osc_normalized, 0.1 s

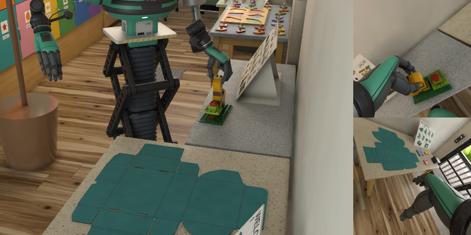R 329 -461 267, 0 0 -100, 100 0 0, 96, tips 15 -12 123, 21 106 124, 4 106 125, -13 107 122, -28 104 102. L 392 165 160, 3 -1 -100, -69 -73 -1, 25, tips 16 -23 125, 24 -64 126, 6 -64 125, -10 -43 56, -22 -41 51. Base. Camera 1891 -763 843, -81 40 -44, 44 90 2

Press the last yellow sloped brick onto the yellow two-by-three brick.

[0.000, 0.000, 0.000, 0.000, 0.000, 0.000, -1.00, 0.000, 0.000, 0.000, 0.000, 0.000, 0.000, 0.000, 0.000, 0.000, 0.000, 0.000, 0.000, 0.000, 0.000, 0.000, 0.000, 0.000, 0.000, 0.000, 0.000, 0.000, 0.78, 0.000, 0.000, 0.000, 0.000, 0.000, 0.000, 0.000, 0.000, 0.000, 0.000, 0.000, 0.000, 0.000, 0.000, 0.000, 0.000, 0.000, 0.000]
